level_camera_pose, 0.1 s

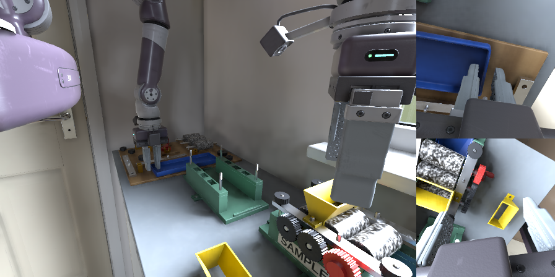R 146 92 204, 0 100 0, -44 0 -90, 94. L -177 269 608, -1 100 -1, -86 -1 -51, 20. Base. Camera 304, 0 28 96, 100 0 0
R536523301500600500456500410094 L456567402499600499414499449020 B500500500

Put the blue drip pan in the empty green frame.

L456569402499600499414499449020
